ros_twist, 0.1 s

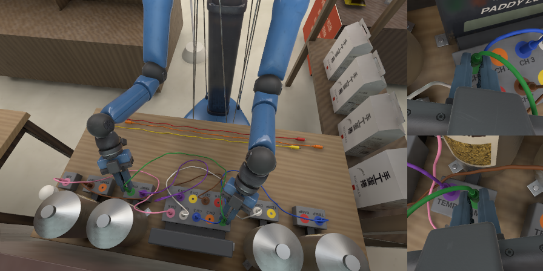R 696 -257 883, 61 29 -74, 43 -90 0, 12. L 747 89 893, 60 -30 -74, -44 -90 0, 13. Base. Camera 818 39 1541, -47 -8 -88, -14 99 -2

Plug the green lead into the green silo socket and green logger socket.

right_twist: {linear: {x: 0.000, y: -0.005, z: -0.057}, angular: {x: -0.04, y: 0.02, z: 0.00}}
right_gripper: {position: 0.000}
left_twist: {linear: {x: -0.004, y: 0.000, z: -0.056}, angular: {x: 0.00, y: 0.00, z: 0.00}}
left_gripper: {position: 0.000}
cmd_vel: {linear: {x: 0.000, y: 0.000}, angular: {z: 0.00}}
